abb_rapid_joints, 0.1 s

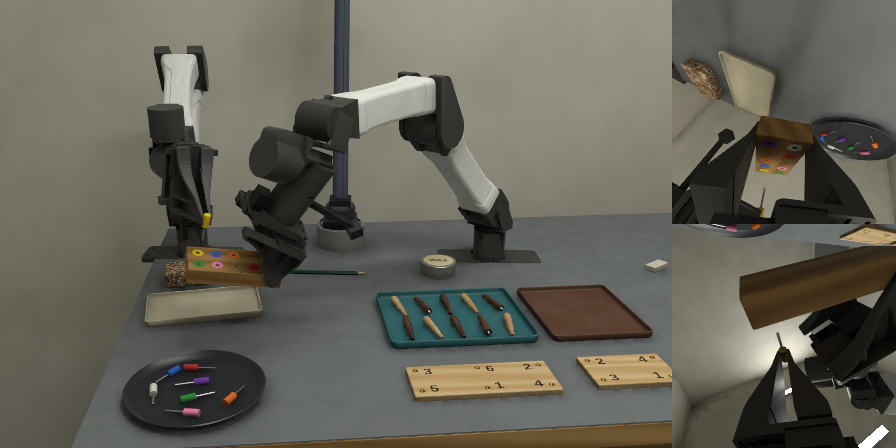R joints 8 -23 151 -37 66 -9, 424 -181 197, 84 54 -2, -54 83 -15, 9. L joints 42 45 50 62 62 -21, 393 -91 107, -5 -59 -81, 93 27 -26, 60. Camera 1370 57 517, -94 -5 -33, -5 100 -1
T_ROB_R: MoveAbsJ [8.5,-23.2,151.1,-36.8,65.8,-9.0], vmax, fine, tool0;
T_ROB_R: g_MoveTo 8.5;
T_ROB_L: MoveAbsJ [42.1,44.6,49.6,62.2,61.8,-21.4], vmax, fine, tool0;
T_ROB_L: g_MoveTo 59.7;

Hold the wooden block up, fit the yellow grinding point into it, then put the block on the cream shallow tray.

T_ROB_R: MoveAbsJ [8.1,-23.2,151.7,-37.5,65.4,-8.9], vmax, fine, tool0;
T_ROB_R: g_MoveTo 0.0;
T_ROB_L: g_MoveTo 49.7;
